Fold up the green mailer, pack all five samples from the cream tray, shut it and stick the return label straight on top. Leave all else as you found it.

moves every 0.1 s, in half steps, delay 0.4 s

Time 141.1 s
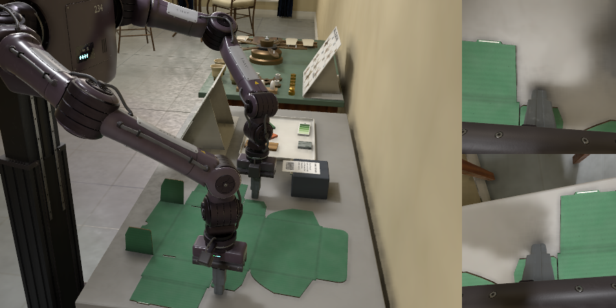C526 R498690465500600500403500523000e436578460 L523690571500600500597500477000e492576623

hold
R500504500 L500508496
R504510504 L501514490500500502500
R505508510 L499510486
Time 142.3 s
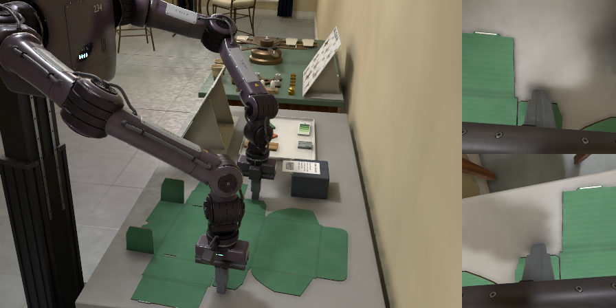C526 R499691467501600498403502523000e437580462 L523691570502600501597499478000e492577620

R504464530 L490464477
R507458538506498502500e510480503 L492458471494502502500e507480487
R510454545509498509500e521478512 L489452461497502512500
R513454557513498513500e534482523 L486454447495502518500
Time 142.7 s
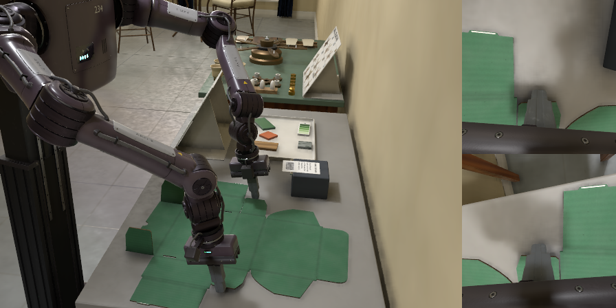C526 R499688466522597492405523523000e427577450 L523688568523597497595477478000e491576628

R511464561515498515500 L485464441494500521500
R513476567517498515500 L483478435492500521500
R514494569519500514500 L481492433490502521500
R511514567521498514500 L481512435488502521500
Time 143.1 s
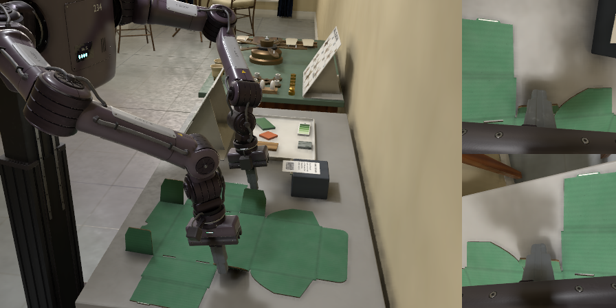C526 R500679472520598494405521523000e427572449 L521679563520598496595480478000e492572628

R511530563521498512500 L483530439486502519500
R510540553519498507500 L486542449485502513500
R507544542514500501500 L489544461487500507500
R502540526510500497500 L490538475490500503500
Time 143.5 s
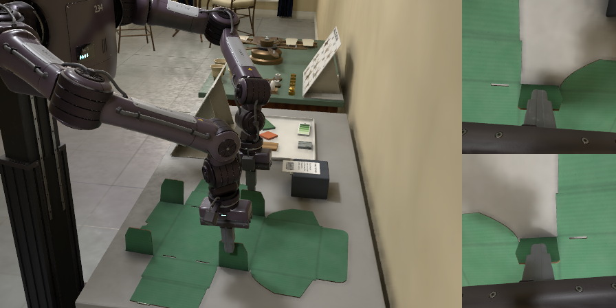C526 R504676486509599507403507524000e434572456 L518676549504599490597494478000e493572620

R499530512506500498500 L493530487494500500500
R496520506 L496522494
R498514504 L498514498
R498508502 L498508500
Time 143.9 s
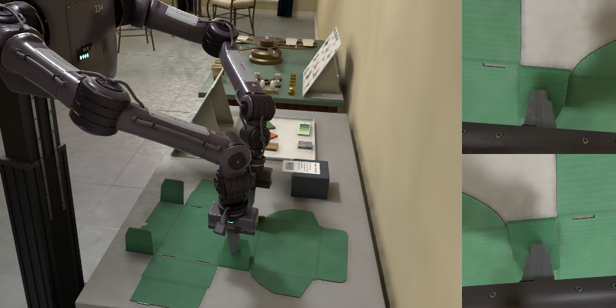C526 R506685497504598520403499523000e440579465 L516685538494598480597501477000e492579612

R496502500 L496504500
R486476499492500501500 L490476505504500500500
R470448504484500503500 L481444512506500500540e512466519
R457448536494500500500e492472471 L462424521508500497540e513456533
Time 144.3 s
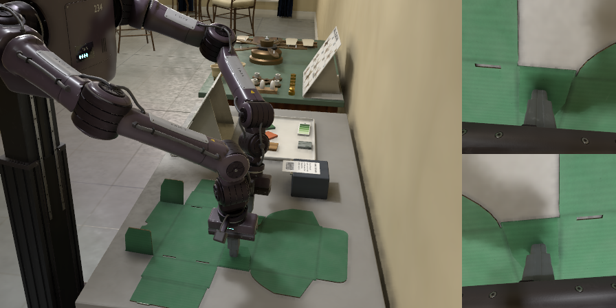C526 R506689498505598522403500523000e440582468 L515688537495597478597500477000e491582610

R444468571508500499500 L436428529510500497540e507464538
R441484587514500497500 L420444533510500497540e503476534
R445494591514500497540 L415458535510500499540
R451512588514500497540 L413468535510500499540
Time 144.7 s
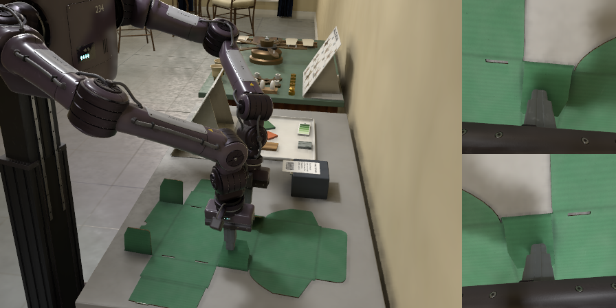C526 R503682499504599515403500523000e439579464 L513681538495598481597500477000e492579613

R457528586516500497540 L411472535510500499540
R466538573514500497540 L407482538510500499537
R476540554510500497540 L405494542510500497500e498502504
R486534529506500500540 L407506544510500499500e498508498
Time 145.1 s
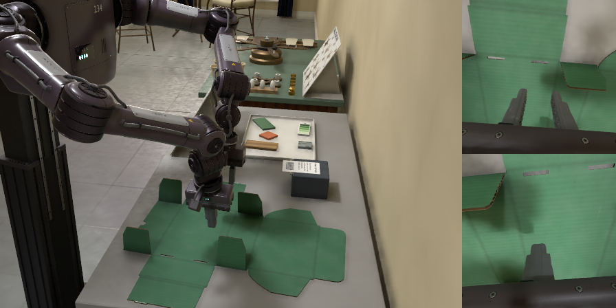C526 R491679518506597524403501523000e434580459 L496669546497599488597500477042e493573622

R495526506502500500540 L413510541508500499500e496516494
R498520500500500500532 L426512532508502499500e499516490
R494520498 L448508522506502500500e503504484
R486522501 L471504514e503496490
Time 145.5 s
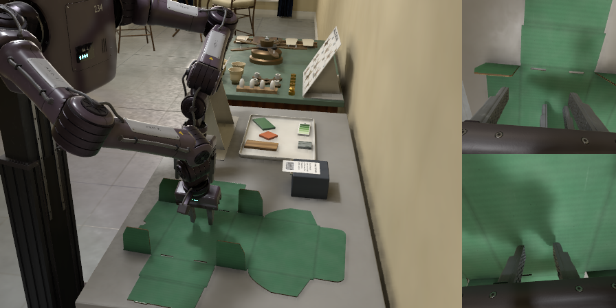C526 R484688532508594533403500523047e432588461 L476666554499600495597500478086e492572625

hold
hold
hold
hold
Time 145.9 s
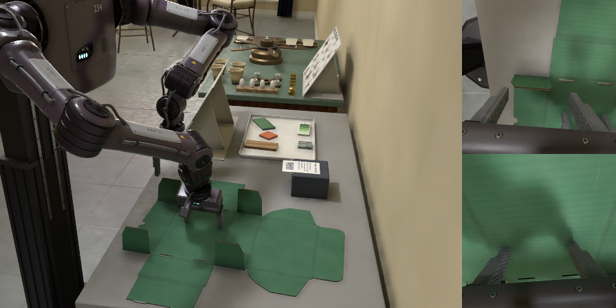C526 R486689532508594533403500524084e433589463 L462669561500600500597500477086e492575623

L492524501
L484548503
L488558503
L498552500500500498500
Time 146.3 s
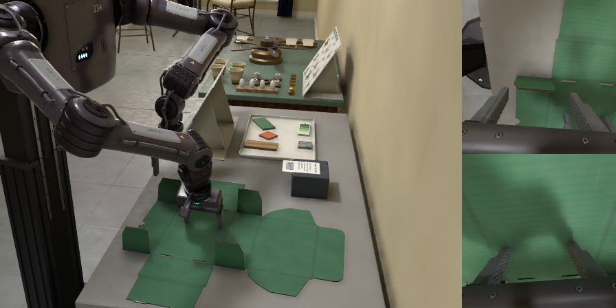C526 R486689532508594533403500523084e433589463 L461669561500600500597500477086e492574623

L506530500
L514500497
L518480497
L522470494
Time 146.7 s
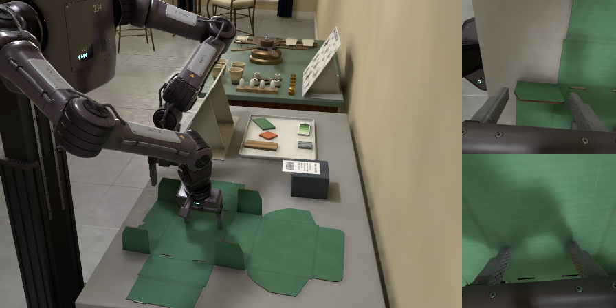C526 R486689532508594533403500523084e433589463 L460679561500600500597500477086e491579622

L532466493
L540466493
L547468490e508470501
L553474488500498498500
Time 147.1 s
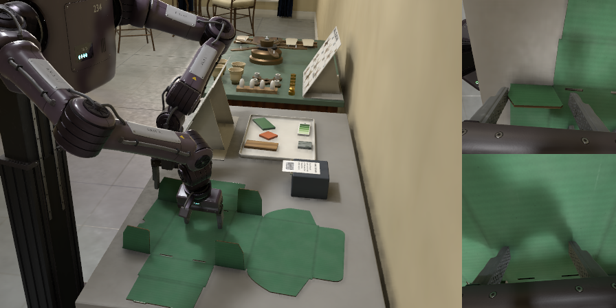C526 R486689532508594533403500524084e433589463 L462679561500600500597500477087e491580622

L561482485
L563490487
L561502487
L557510487
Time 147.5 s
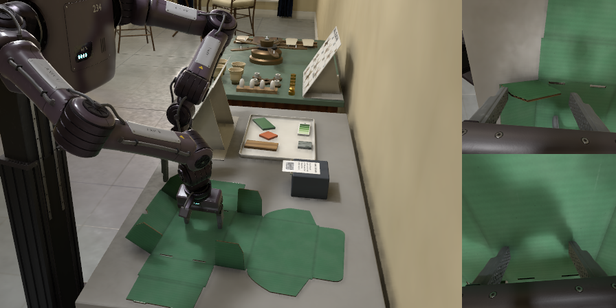C526 R486689532508594533403500524084e433589463 L470672559499600500597501477088e492575623

L549518490
L540524493
L526522496
L510516499
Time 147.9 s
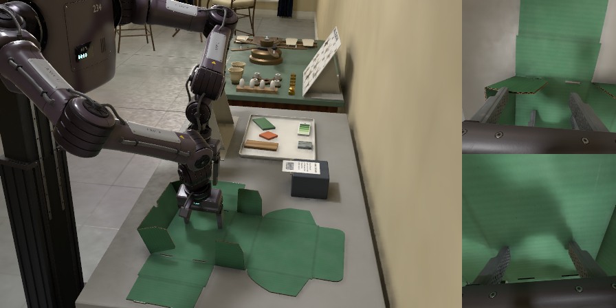C526 R486689532508594533403500524084e433589463 L482670556499600500597501477087e493572623

L488502505
L471488508
L449480514e499494510
L439476517500498498500e501488510
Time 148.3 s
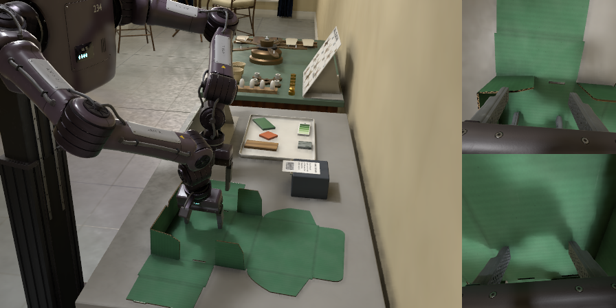C526 R486689532508594533403500524084e433589463 L490673554498600500597502477087e493572621

L467466509500484498500
L504458500500470498460e504476504
L532466493500464500460e504478500
L545482490500462500460e502490496
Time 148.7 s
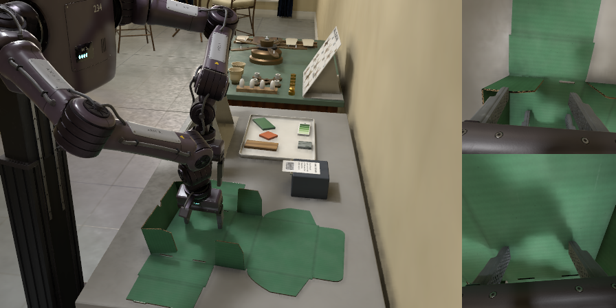C526 R486689532508594533403500524084e433589463 L482669556499600500597501478086e493572623

L557496487500462500460e501500490
L561502485500462500460e503502484
L563504485500462500460e503504482
L563504483500462500460e502506480
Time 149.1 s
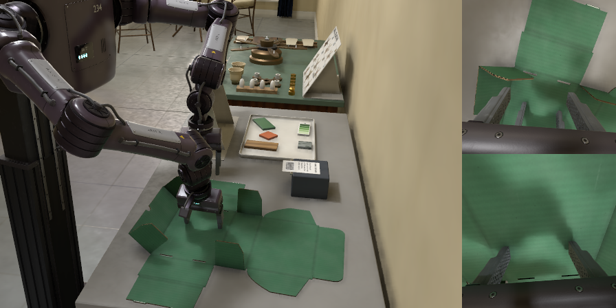C526 R486689532508594533403500524084e433589463 L484662556500600500600500500074e494567624

L561504483500462500460e502506478
L563502485500462500466e502504476
L563500485500464500500e502500474
L563500485500464498500
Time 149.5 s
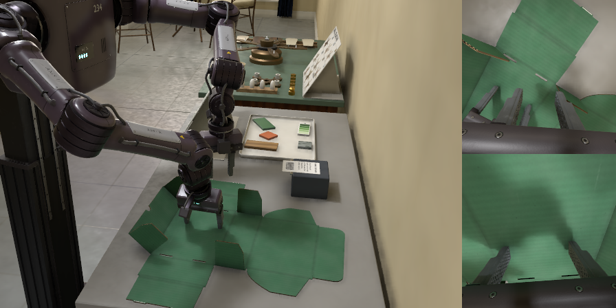C526 R486689532508594533403500524084e433589463 L498663552500600500596500529041e494567621

L563500485500462498500
L563500487500462500500
L559502487500462500500
L553506488500462498500
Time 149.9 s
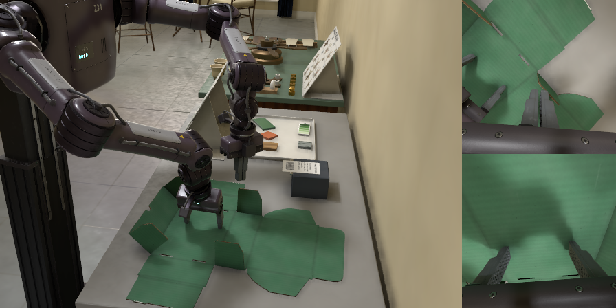C526 R486689532508594533403500524084e433589463 L512663549499600500584500555000e495568616

L542518493500462498500
L526532496500462498500
L510548497500464498500
L500558500500464500500
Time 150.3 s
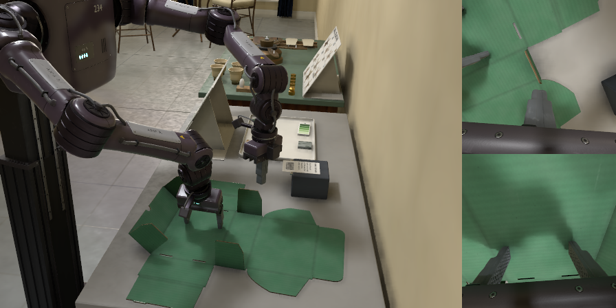C526 R486689532508594533403500524084e433589463 L526664546499600500564500577000e495569608

L496558502500466500500
L494550502500470498500
L494528502500482498500
hold
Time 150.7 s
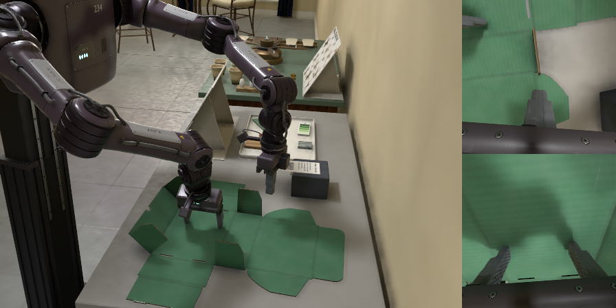C526 R486689532508594533403500524084e433589463 L531672545500600500540500592000e493574602

hold
hold
hold
hold
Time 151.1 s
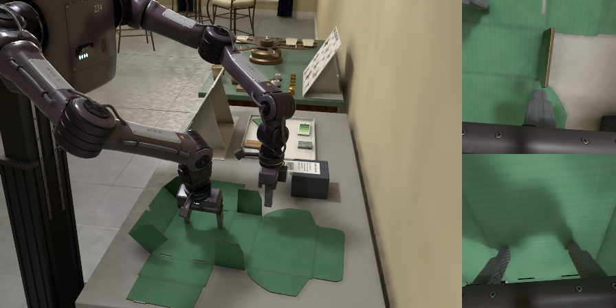C526 R486689532508594533403500524084e433589463 L530681545500600501522499597000e491581599

L490498503498502500500
L480494506498502498500
L477484508497500492500e509490533
L476472506497500488500
L471468508497500486500
L463470509497500484500
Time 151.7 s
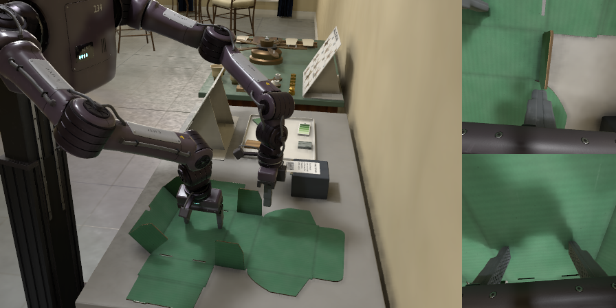C526 R486689532508594533403500524084e433589463 L529681545500600500523500597000e491581600

R488520501500500500500 L453472512497500482500
L445476515497502482500
L437482515497502482500
L433492515495500484500
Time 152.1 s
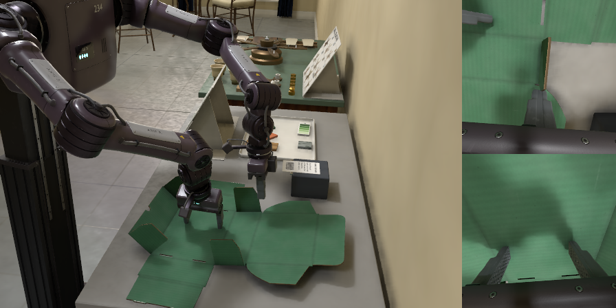C526 R485689532508594533403500523085e433589463 L525675546511599497523500597000e493578611

L431504518497500488500
R490516499498500500500 L433514517497500490500e493510515
R489498493494500500500 L439524515
R487474487490500503500 L449530514
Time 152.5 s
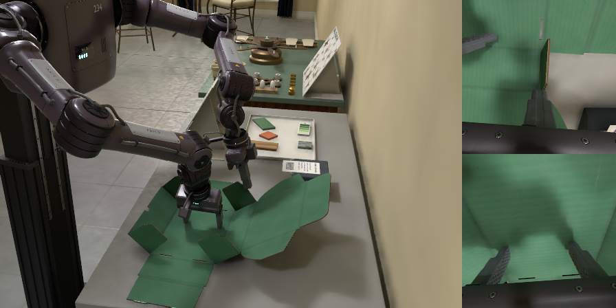C526 R485689533508594534403500523085e433589463 L514668549527596494523500597000e492577622

R492436481486502503500 L463532513
R492414475484500503500e515444483 L479532510502500502500
R481414465482500503500 L493526507
R468424452480500506500
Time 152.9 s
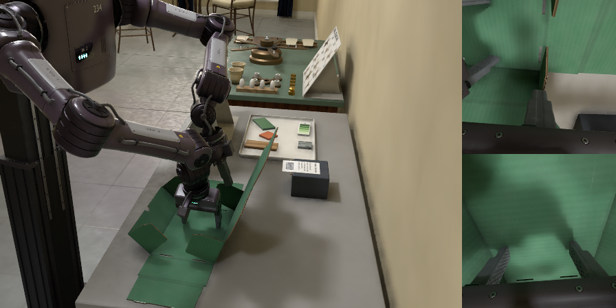C526 R484689532507595531403500523086e433589463 L501669551534594491523501597000e490578627

R451440442478500506500
R437458435480500506500
R428470430482500505500e471468462
R426478430482500505500e471458462
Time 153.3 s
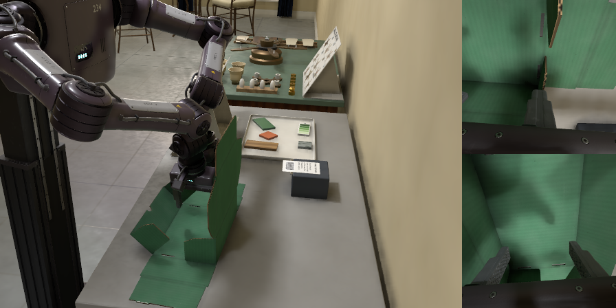C526 R481671525505598520403500523086e434579458 L497672553533594492523500597000e489580627

R424484432486500503500e463462463
R427494440490500503500e450478458
R444520458e460500471
R468546477
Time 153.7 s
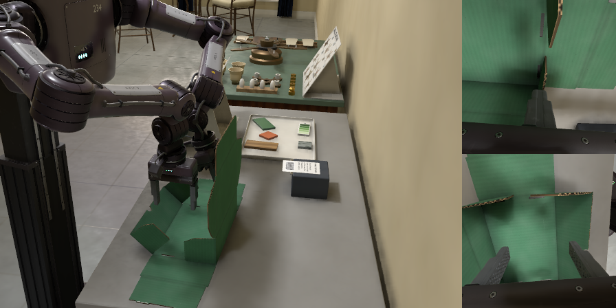C526 R467662511502600506403500523086e429571450 L497672553533594492523500597000e489580627

R487556491
R498548500
R500528502
hold
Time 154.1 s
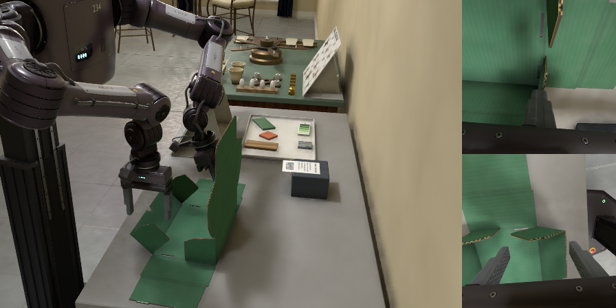C526 R453664500500600500403500523086e420566442 L497672553533594492523500597000e489580627

hold
hold
R514500499502498502500
R532498497502496504500
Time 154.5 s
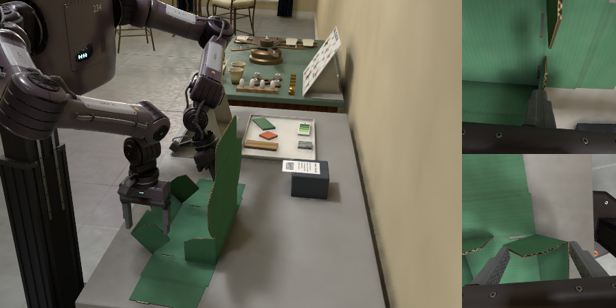C526 R453672499501600499403501523086e419571442 L497672553533594492523500597000e489580627

R546492494
R549488490
R551490490
R549498490
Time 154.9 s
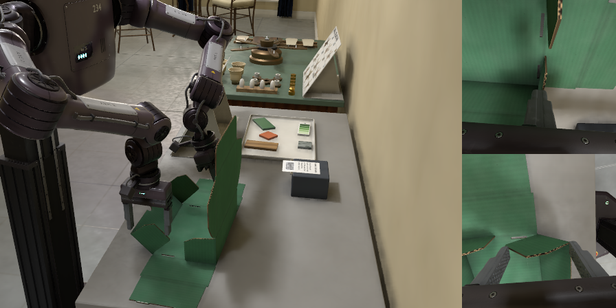C526 R455672499500600500403500522086e419571442 L497672553533594492523500597000e489580627

R545506490
R541512491
R536518493e519502516
R528520494 L500508504
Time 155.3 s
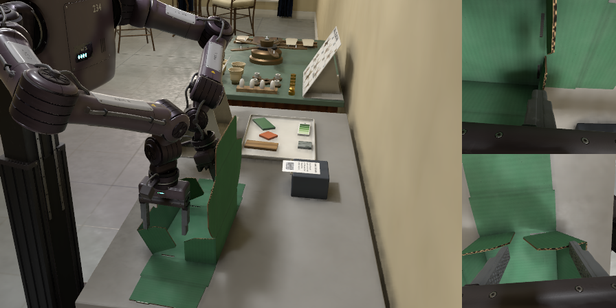C526 R466671497499600501402499522086e423570445 L497672553533594492523500597000e489580627

R514520497 L500492520500500506500
R506522498 L499474540503500512500
L503468566503500518500
R500524498 L507480590506498524500
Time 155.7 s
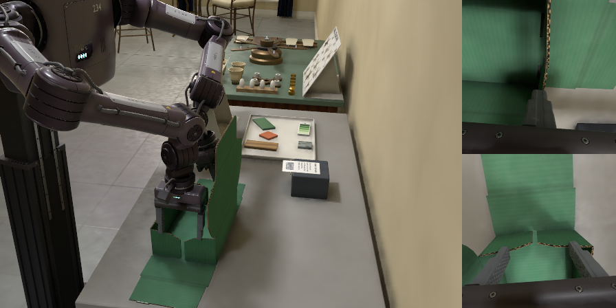C526 R474672495498600501402498521085e428570448 L497672553533594492523500597000e489580627

L514502601506498524500e472470579
L516520603506500522500e468476571
L516530601506500522500e468484557
L516538597506498522500
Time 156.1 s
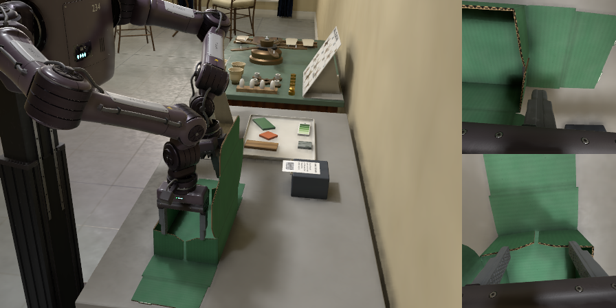C526 R475672495500600500402500521085e428570449 L497667564523597494523501597000e488577636

L514556579503498518500
L511576557503500510500
L507574534502500504500
L503558516
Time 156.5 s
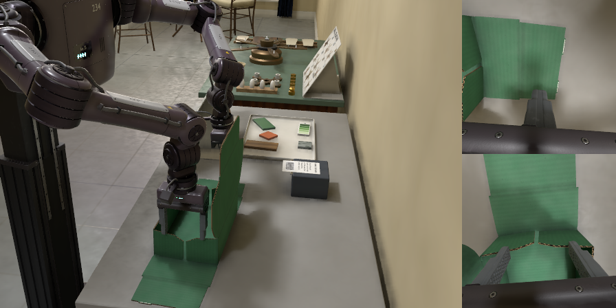C526 R475672495500600500402500521085e428570449 L500672587507600498522500598000e481571651

L500532504
hold
hold
hold
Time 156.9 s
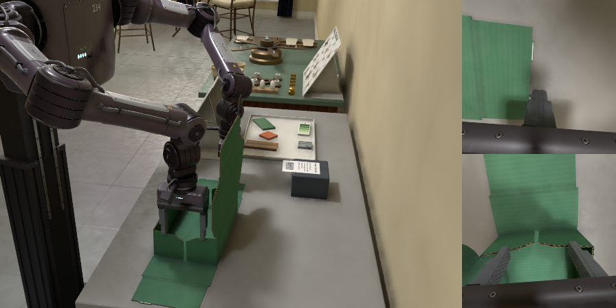C526 R475672495500600500402500521085e428570449 L502687598500600500522500598000e478575654

hold
hold
L502500498
L504500496
hold
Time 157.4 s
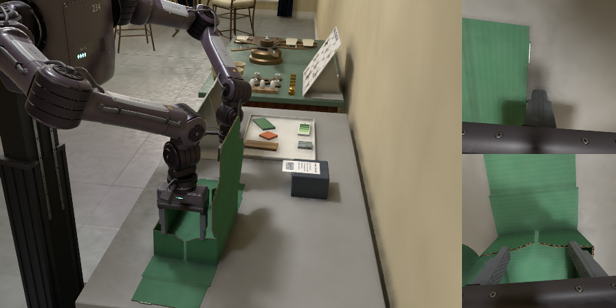C526 R475672495500600500402500521085e428570449 L502690599500600500522500598000e478576653

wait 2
L498510496
L497516492500498500500
L497512488
L497508482
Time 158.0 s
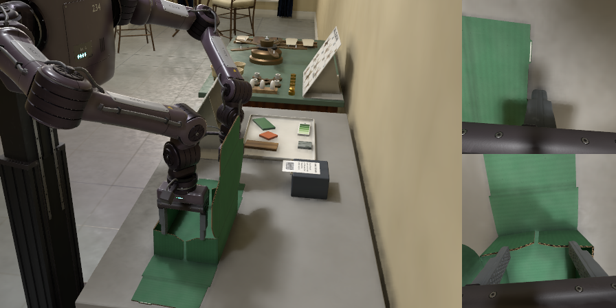C526 R475672495500600500402500521085e428570449 L503690598500600500522500598000e478576653

R500524500 L496506480
L496506476496500498500
L496500480493500489500
L497494482488500479500
